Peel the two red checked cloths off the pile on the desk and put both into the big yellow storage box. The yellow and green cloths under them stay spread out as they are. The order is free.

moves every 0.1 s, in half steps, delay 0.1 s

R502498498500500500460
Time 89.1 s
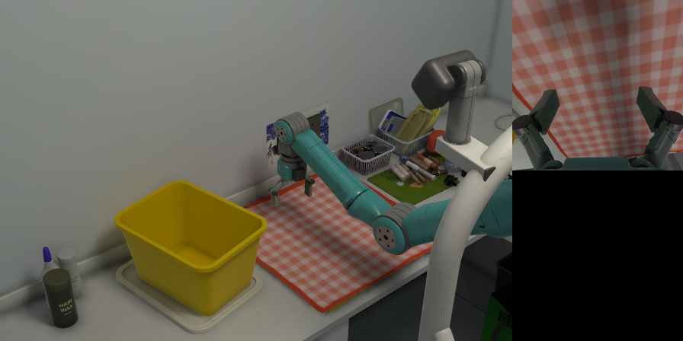C532 R521794673500600500588500547096

R514498497504502502460
R532498494508502504460
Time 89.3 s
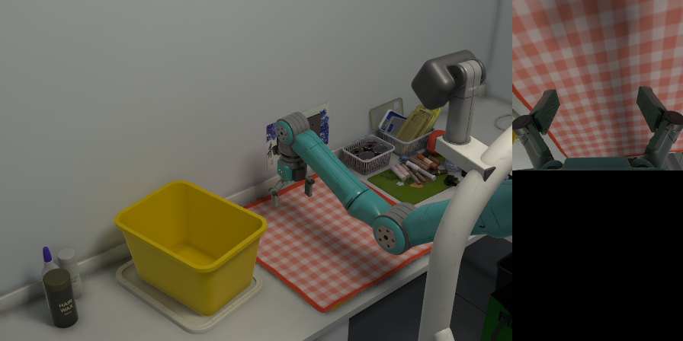C532 R521794673500600500588500547096

R554502491512504505500
R573504488516506507500
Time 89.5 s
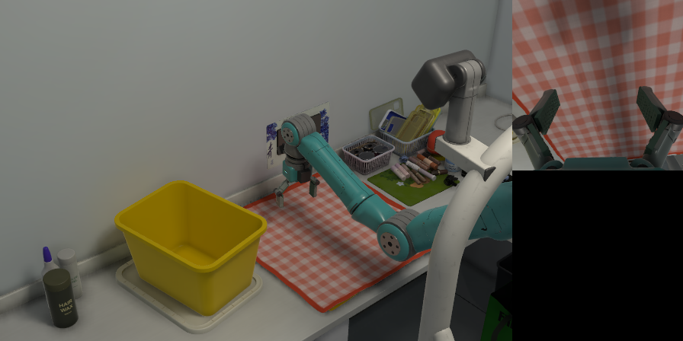C532 R524794673499600503589500546095

R587514485521508509460
R591526483525510511460
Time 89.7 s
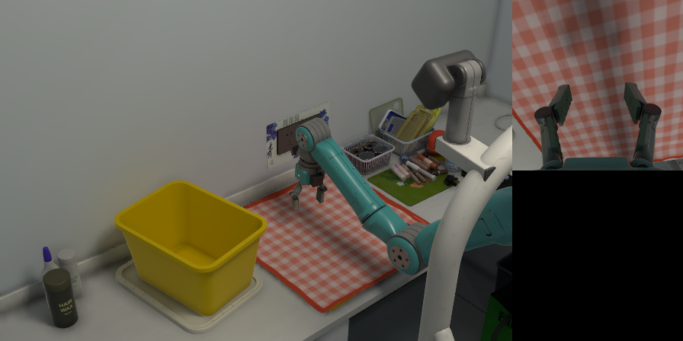C532 R534795671495599511590500543058

R579538486525510511500
R558546491523508509500
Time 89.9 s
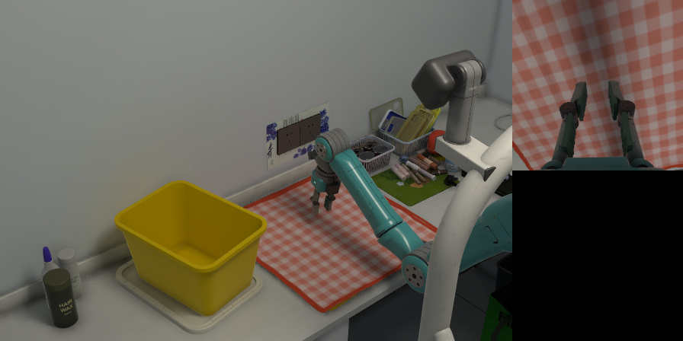C532 R544799669491597521592500539029

R534544494516506507500
R516536497508504504500
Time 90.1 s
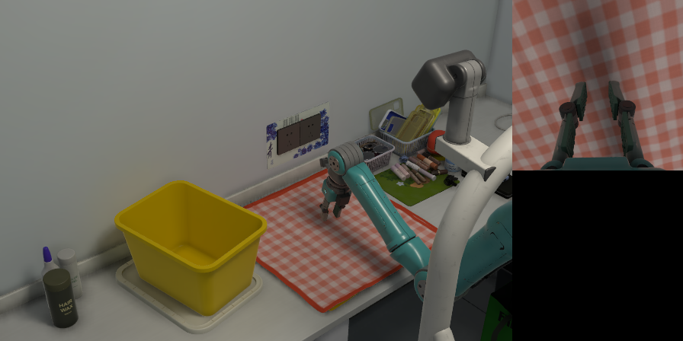C532 R549804668488595529593500537029

R506522498
hold
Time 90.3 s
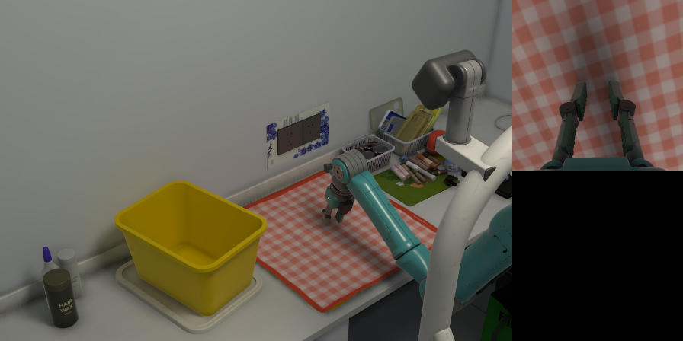C532 R550808669488594531593500536029

R500500498
hold
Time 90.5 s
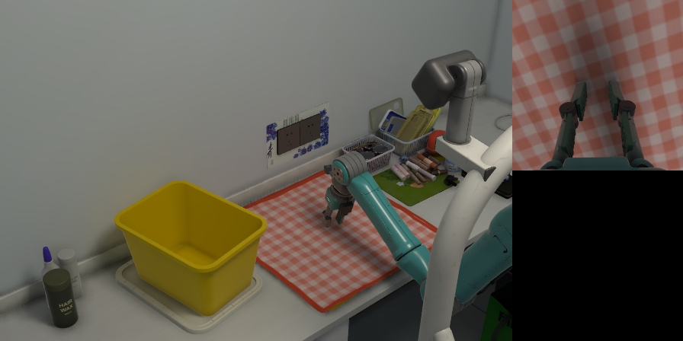C532 R550808668488594531593500536029

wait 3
R502494498
hold
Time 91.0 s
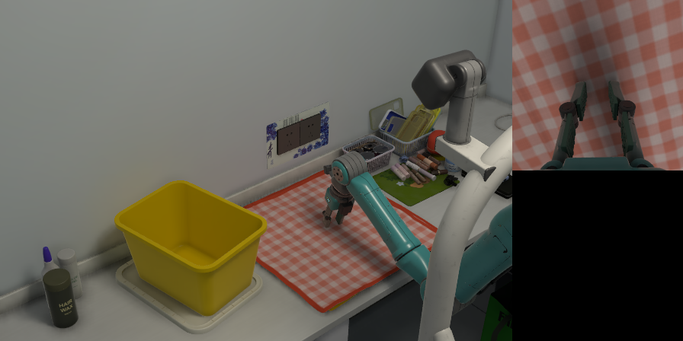C532 R550809668488594531593500536029

hold
hold
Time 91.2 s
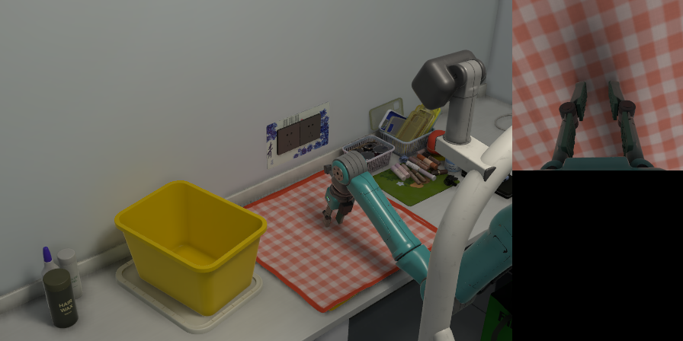C532 R550808668488594531593500536029

R502502498
R502506498
R500508500
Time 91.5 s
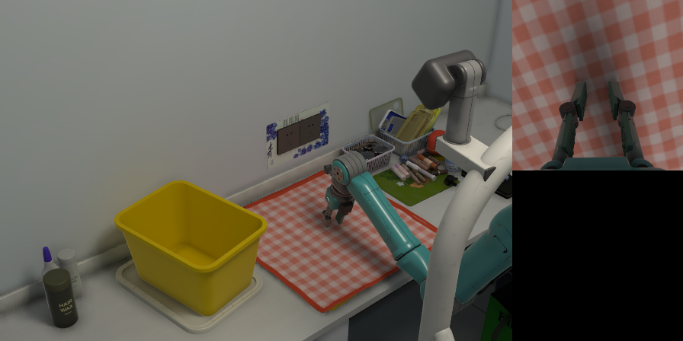C532 R550809668488594531593500536029

R500508500
R502508498
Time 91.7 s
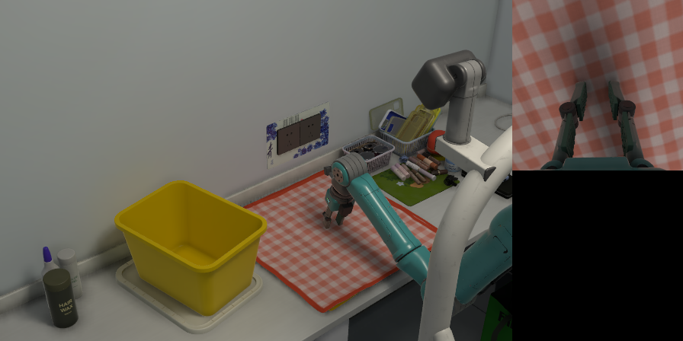C532 R550809668488594531593500536029

R502508498
R502508498
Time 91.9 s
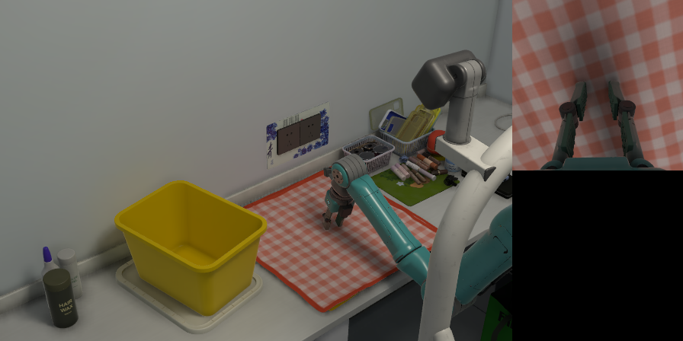C532 R550811668488594531593500536029

R502508498
R502498498
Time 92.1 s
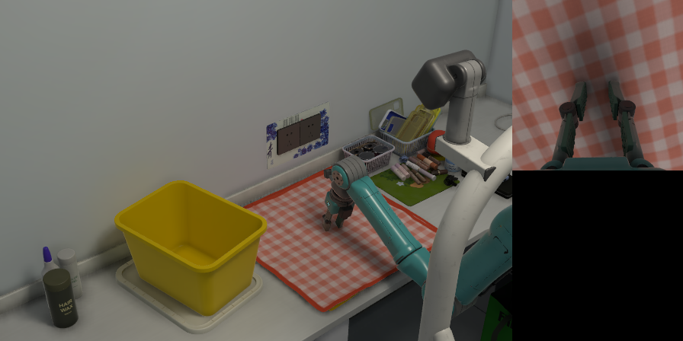C532 R550812668488594531593500536029

hold
R500498500
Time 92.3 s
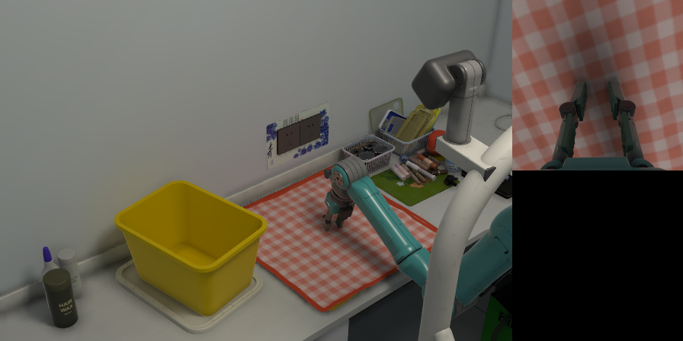C532 R551812668488594531593500536029

hold
hold
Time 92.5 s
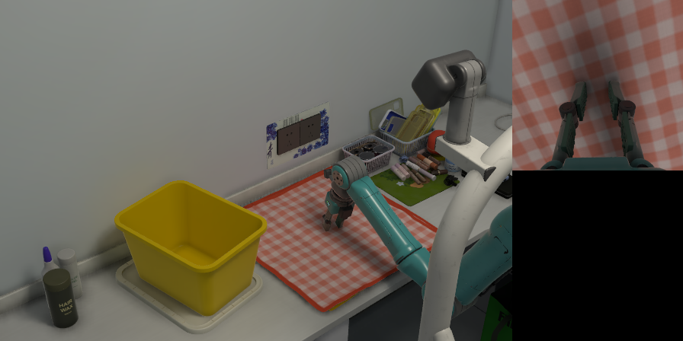C532 R550812668488594531593500536029

hold
R502498498500500500494
R502500498500500500490
R500500500500500500490
R500498500500500500490
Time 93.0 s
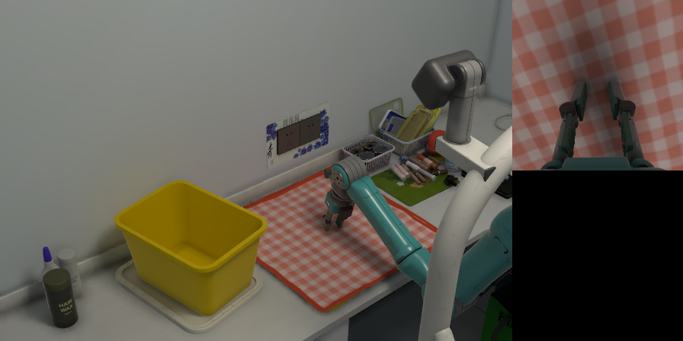C532 R551812668488594531593500536029

R502498498500500500490
R502500498500500500490
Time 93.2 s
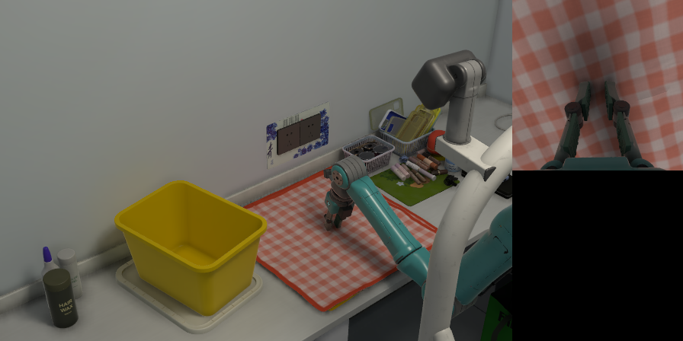C532 R550812668488594531593500536019

R500500498500500500491
R500498500502500500495
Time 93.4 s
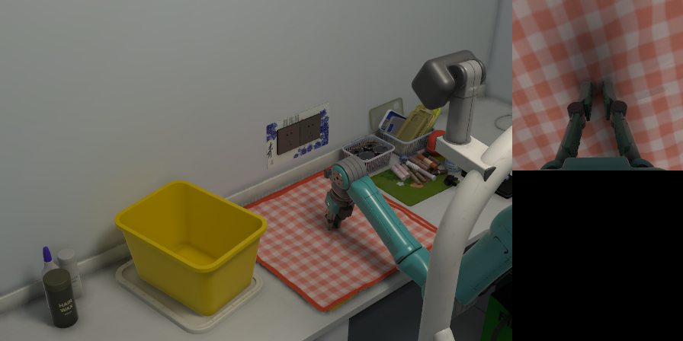C532 R551812668488594531593500536014

hold
hold
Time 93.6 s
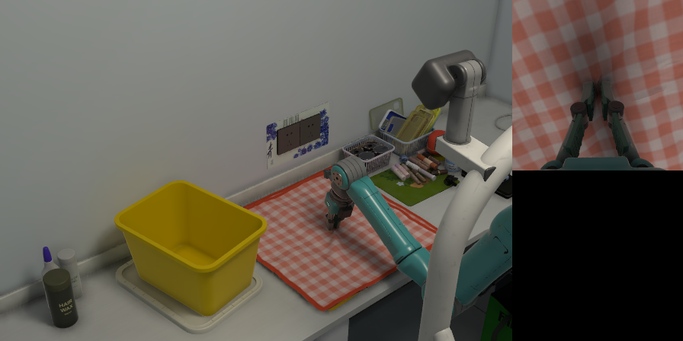C532 R550812668488594531593500536008

hold
hold
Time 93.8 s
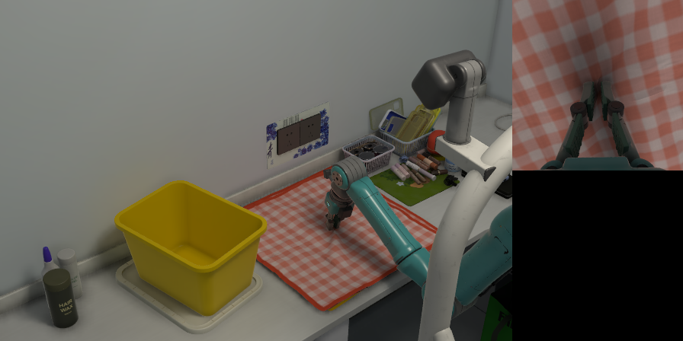C532 R550812668488594532593499536006

R502498498
hold
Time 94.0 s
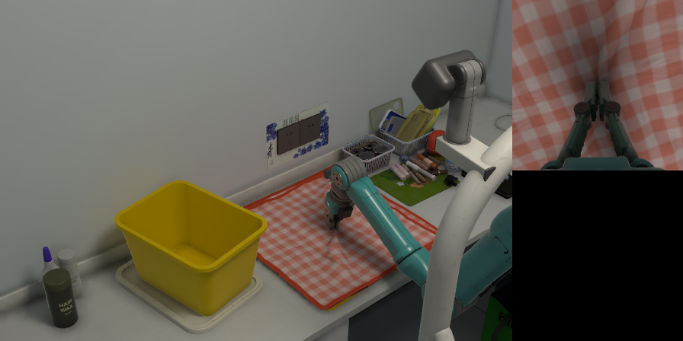C532 R550812668488594532593500536001

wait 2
R500484500
R500468500
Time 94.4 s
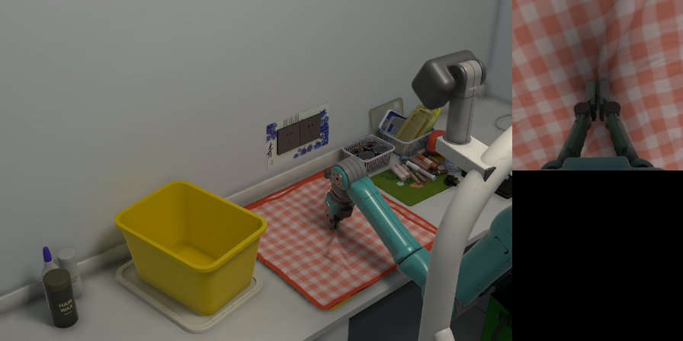C532 R550812668488594532593500536001

R500448498500500502500
R498432498502500502500
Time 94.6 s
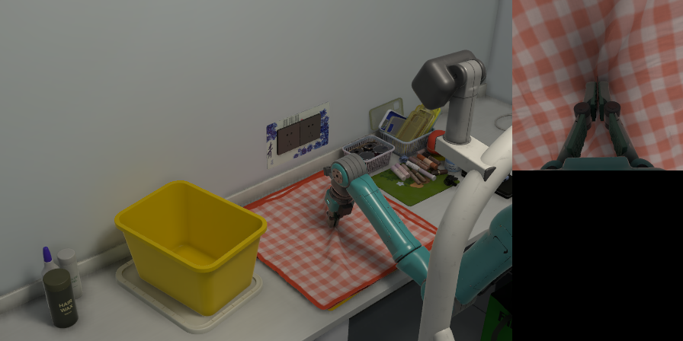C532 R550809668488594532593500536001

R494414500504500504500
R492400500508500506500
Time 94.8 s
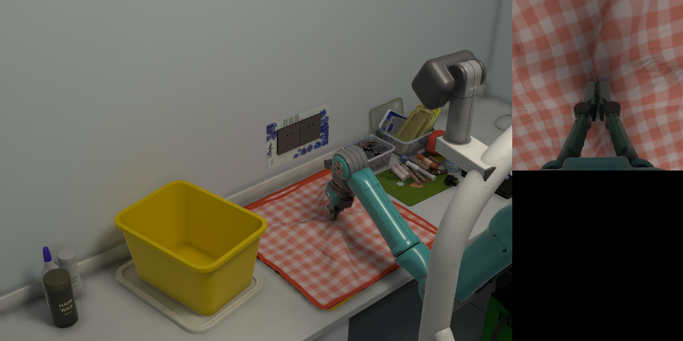C532 R550802668487594532593500536001

R490396501510500507500
R486396503513500509500
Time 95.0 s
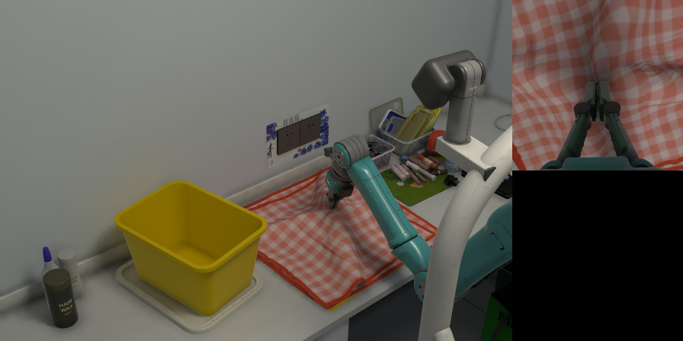C532 R549794668486593534593501536001

R482396503517500511500
R480396501517498513500
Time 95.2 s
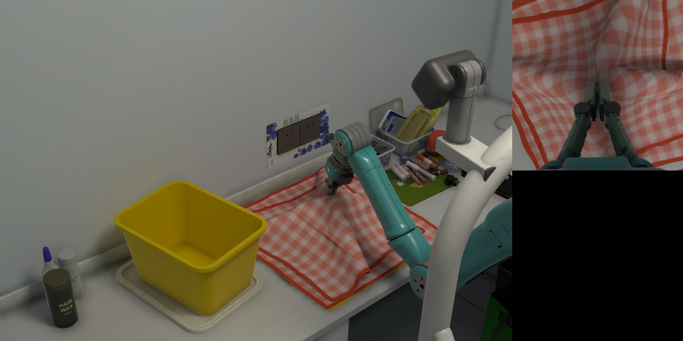C532 R547780669482590540593503536001

R478396501517498515500
R478396501517498515500
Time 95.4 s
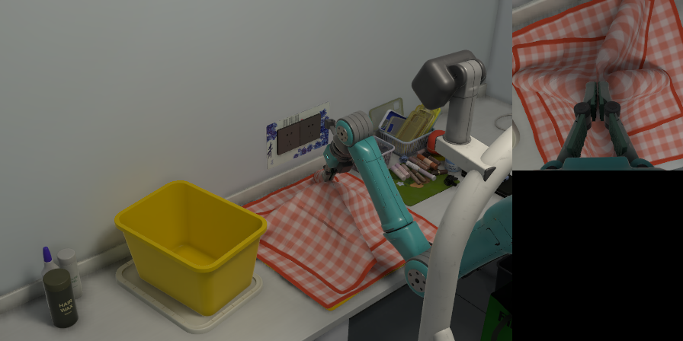C532 R545768669477586545593505537001

R476398499517498513500
R474398499517496513500
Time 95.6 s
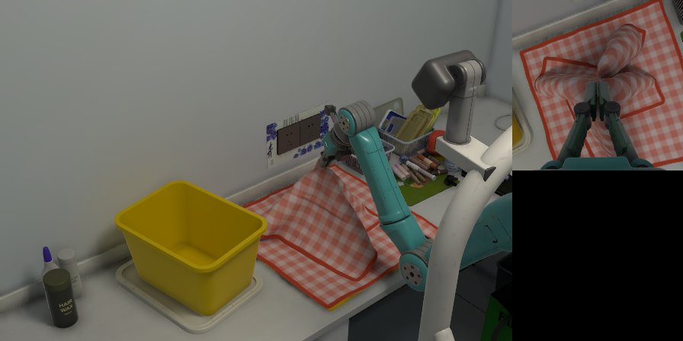C532 R542757669472582550592508538001

R472398500515496513500
R470398498515496511500
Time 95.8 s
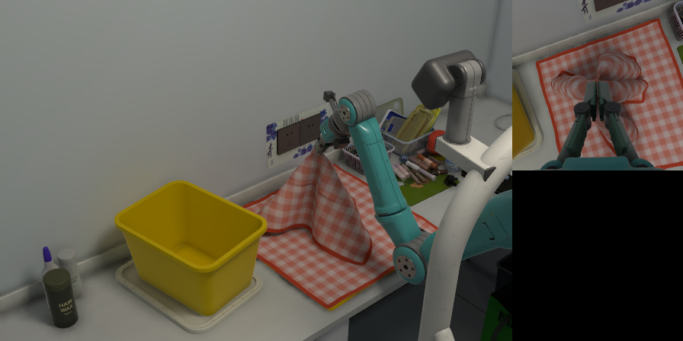C532 R540749669469578554592509539001

R468400496513496511500
R468402496511496511500
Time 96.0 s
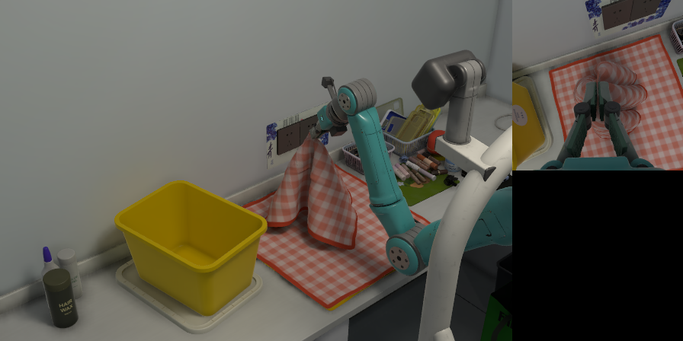C532 R536735669464573558590512542001

R472416496511496509500
R478438495508498508500
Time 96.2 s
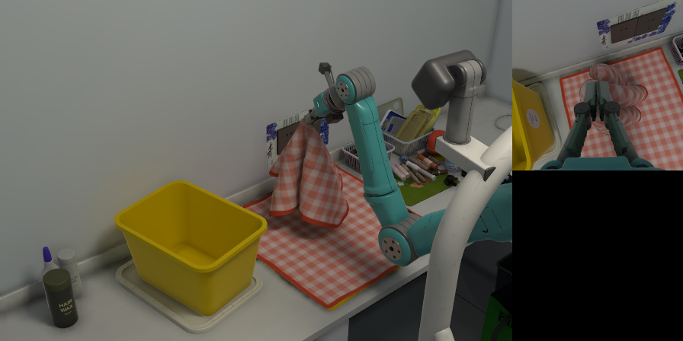C532 R533727669461570560589513543001

R488466497
R498488498
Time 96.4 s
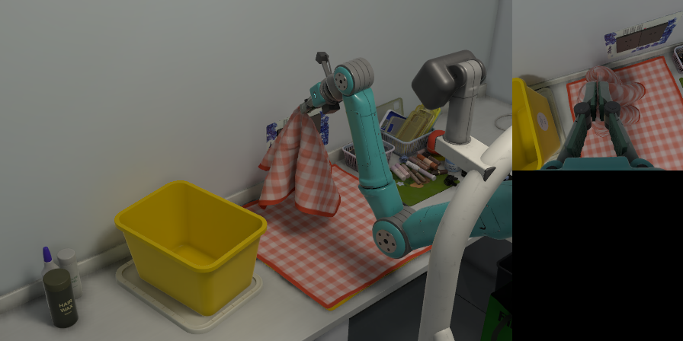C532 R529717669458566562588515545001

hold
hold
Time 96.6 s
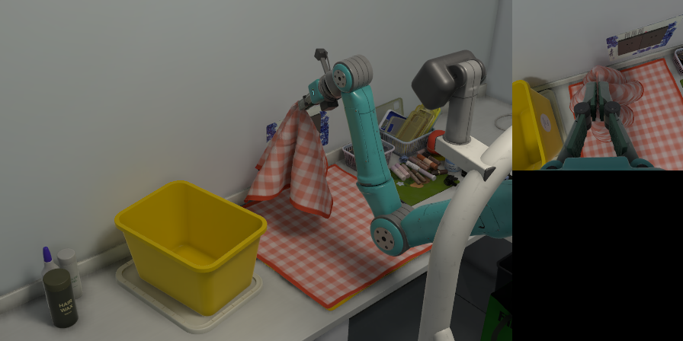C532 R529716669457565563588515545001

hold
hold
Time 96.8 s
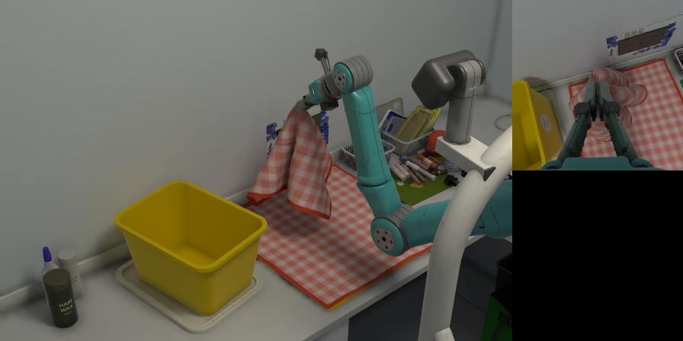C532 R529716669457565563588515545001

R504496498
hold
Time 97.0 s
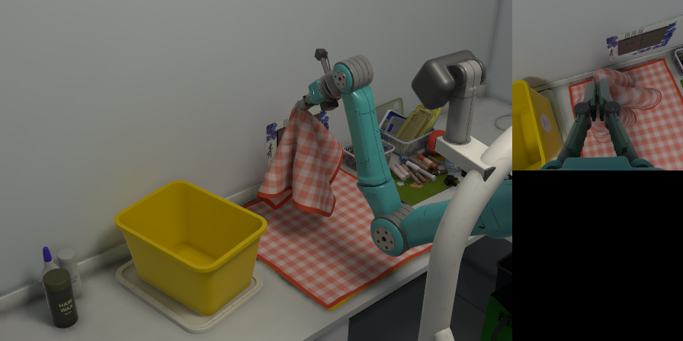C532 R529716669457565563588515545001

hold
hold
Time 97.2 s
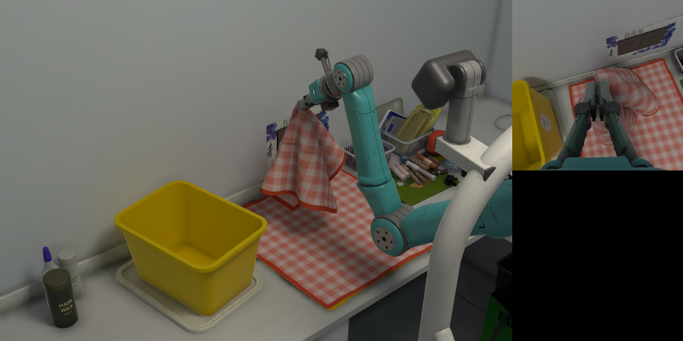C532 R529716669457565563588515545001

hold
hold
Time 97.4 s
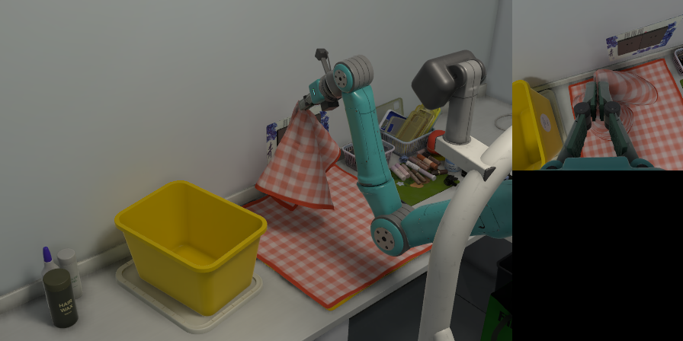C532 R529716669457565563588515545001

hold
R492472496502498504500
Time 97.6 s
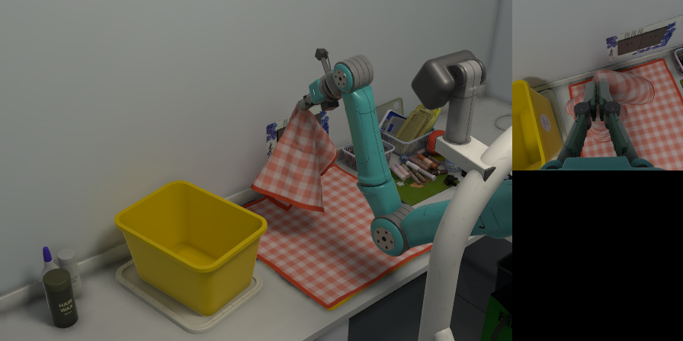C532 R529716669457565563588515545001

R478444495506496506500
R467422490508496506500
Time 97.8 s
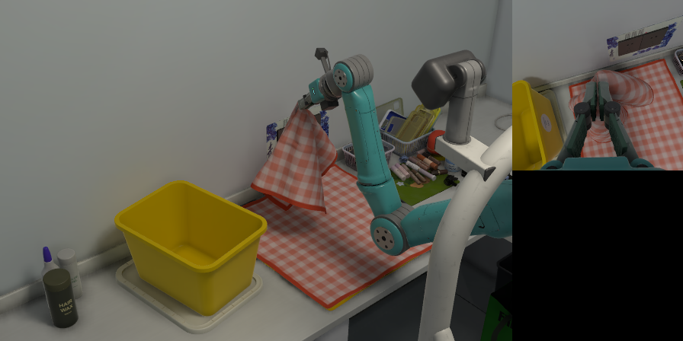C532 R528714669456564563588516545001

R459408486506494508500
R455404484506494508500
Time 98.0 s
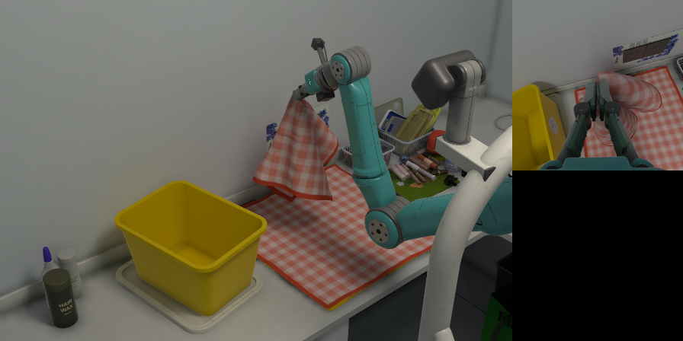C532 R524706668454561564587516547001

R451404481506492508500
R447408475506492506500
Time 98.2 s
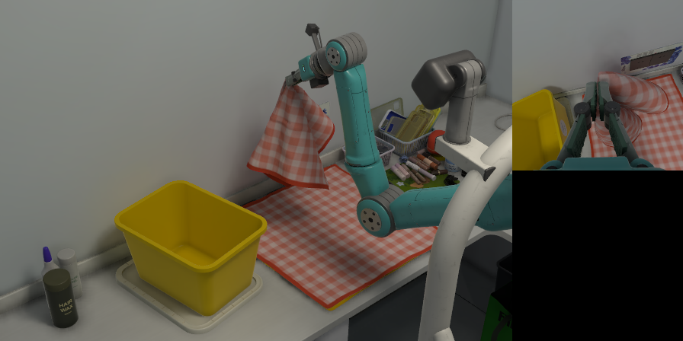C532 R521698667451559564585517549001

R446412471504492506500
R442418463502490504500
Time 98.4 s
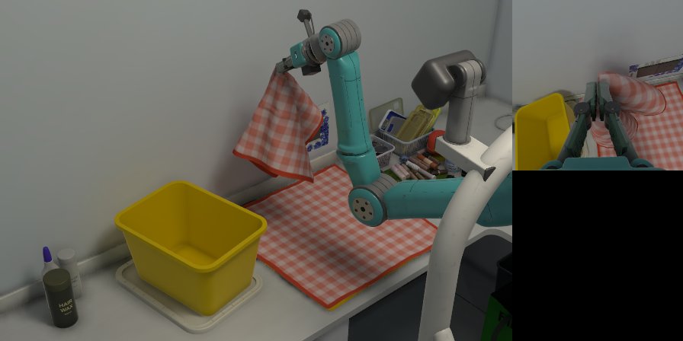C532 R513685664448556564583518552001

R438424457502488504500
R433432452502486502500
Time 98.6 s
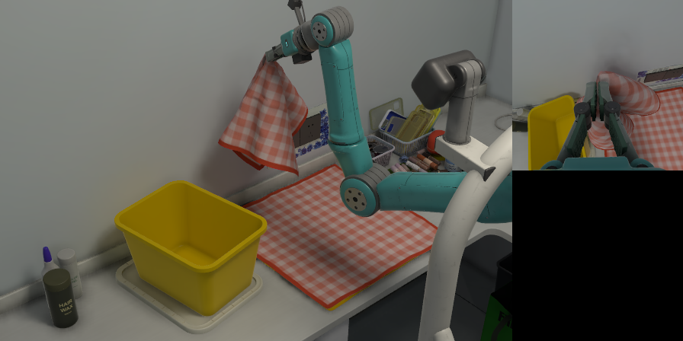C532 R506676660445555562581519555001

R433440446500486500500
R431450438498486500500
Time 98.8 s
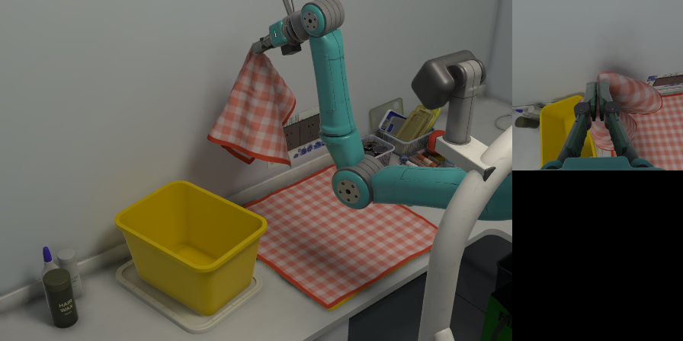C532 R499669655441555560578519560001

R428460434498486498500
R426474430498484496500
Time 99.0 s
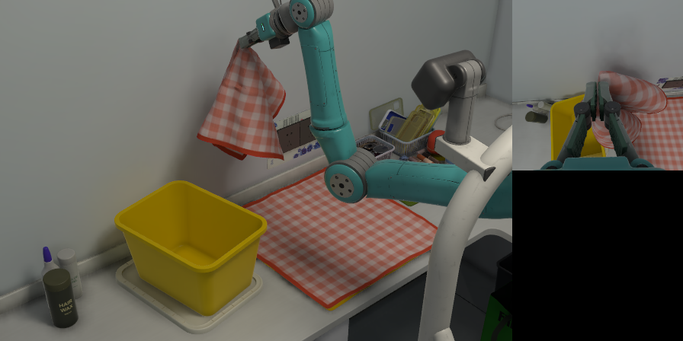C532 R490663648439556556575519563001

R428486426498484494500
R430502424496484492500
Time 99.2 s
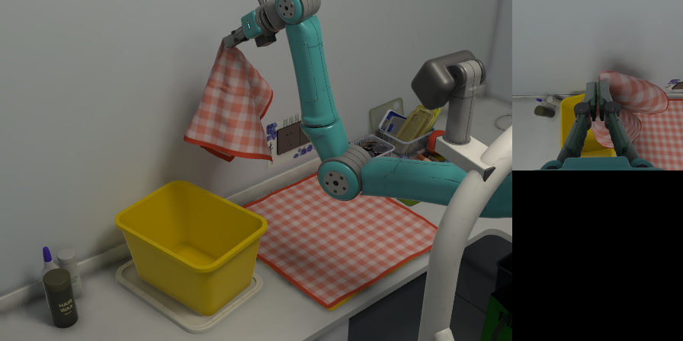C532 R482661641437557552572518567001

R432514424495484490500
R436530427495486488500
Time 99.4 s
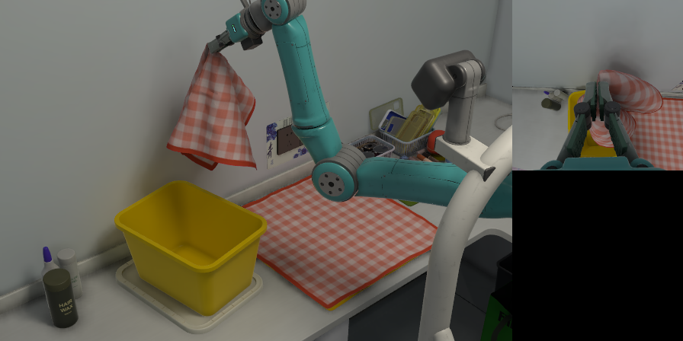C532 R474661632436560547568517571001

R442544431493486488500
R453564440493488486500
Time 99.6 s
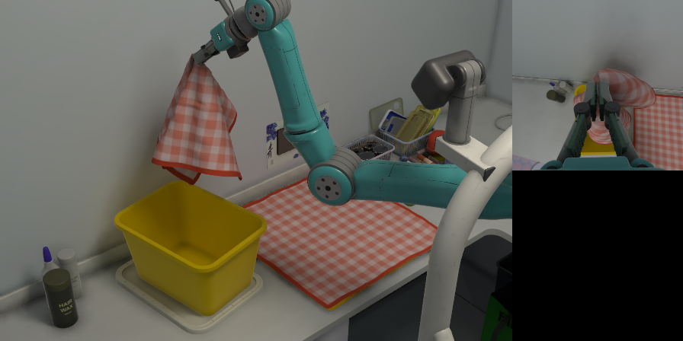C532 R466664624436564543565515574001

R463580452493490486500
R474592465495494486500
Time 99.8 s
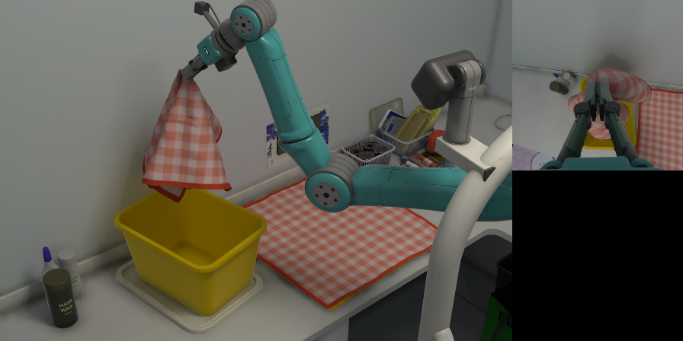C532 R460671617438569538562513577001

R485596477495496486500
R493600486493496486500
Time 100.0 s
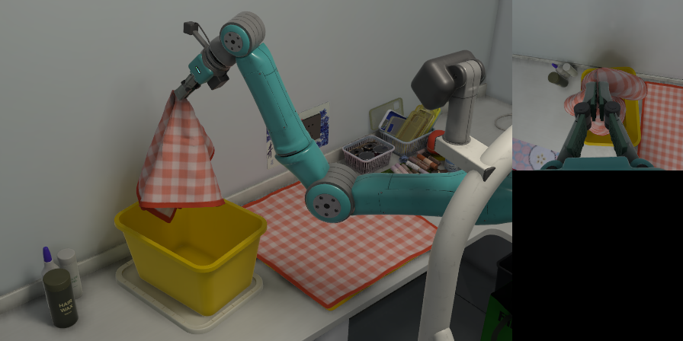C532 R457682613441573535561512578001

R500602492493498486500
R502604496495500484500
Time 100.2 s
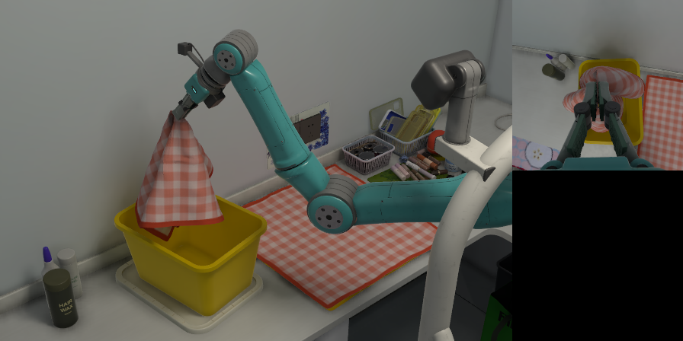C532 R455694612445577533561510579001

R504602498495500484500
R504602500493500482500
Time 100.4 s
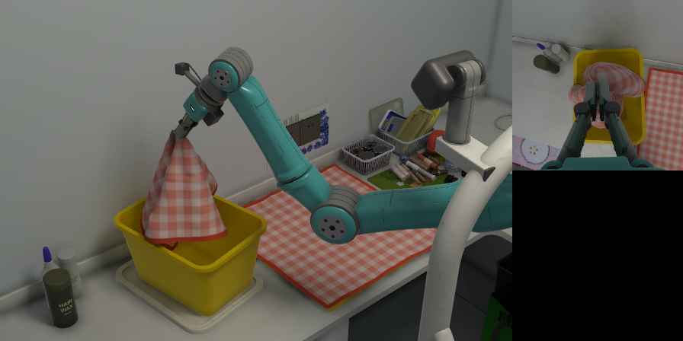C532 R455706611449580531561508579001

R504602500493500480500
R502602502493500478500
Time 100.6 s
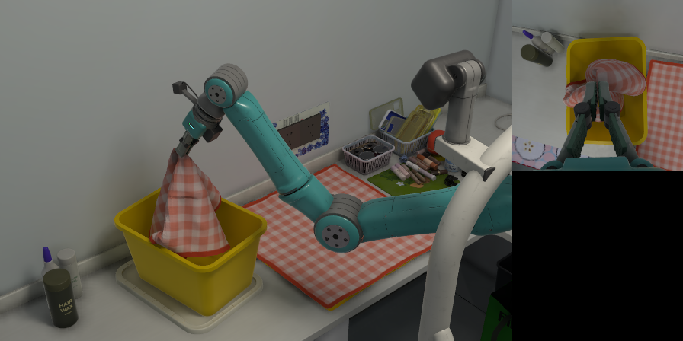C532 R455714611453583530562507578001

R500602502493500480500
R496600506495500484500
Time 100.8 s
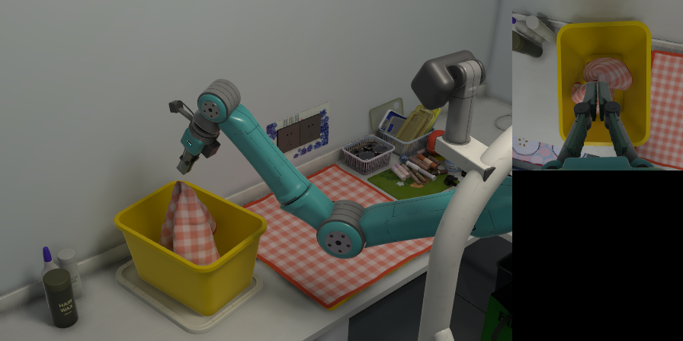C532 R455729612462589527562503578001

R494600508495500488500
R490600509
